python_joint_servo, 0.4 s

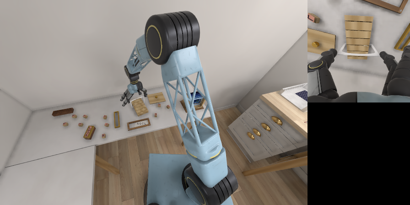R joints -30 36 3 100 -2 43 -84, 635 364 114, 0 0 -100, -48 88 0, 130, tips 0 -78 176, 30 124 158, 0 75 178, -30 122 159. Torso joints 559. Camera 16 206 825, 63 2 -78, 3 -100 0
arm.servo_j([-0.525, 0.636, 0.051, 1.747, -0.040, 0.759, -1.471])
arm.gripper.move(0.130)
arm.move_thumb(0.000, -0.078, 0.176)
arm.move_index(0.030, 0.124, 0.158)
arm.move_middle(0.000, 0.075, 0.178)
arm.move_ring(-0.030, 0.122, 0.159)
torso.move(0.559)

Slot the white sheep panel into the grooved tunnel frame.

arm.servo_j([-0.525, 0.627, 0.052, 1.745, -0.040, 0.770, -1.471])
arm.gripper.move(0.127)
arm.move_thumb(0.000, -0.077, 0.176)
arm.move_index(0.030, 0.123, 0.158)
arm.move_middle(0.000, 0.073, 0.178)
